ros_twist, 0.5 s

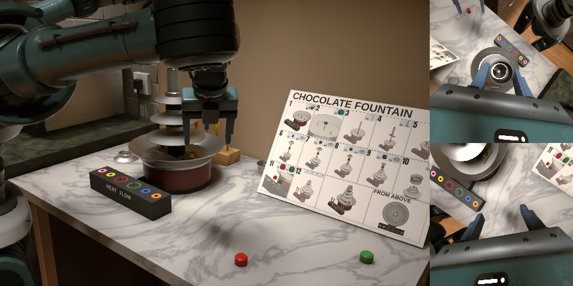R 413 -196 213, 21 36 -91, 86 -50 0, 78. L 483 63 370, -38 -33 -86, -66 75 0, 49. Base. Camera -63 -882 487, 55 77 -32, 81 -58 1

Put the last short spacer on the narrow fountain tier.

right_twist: {linear: {x: 0.000, y: 0.000, z: 0.000}, angular: {x: 0.00, y: 0.00, z: 0.00}}
right_gripper: {position: 0.078}
left_twist: {linear: {x: 0.000, y: -0.001, z: -0.018}, angular: {x: 0.00, y: 0.00, z: 0.00}}
left_gripper: {position: 0.047}
cmd_vel: {linear: {x: 0.000, y: 0.000}, angular: {z: 0.000}}
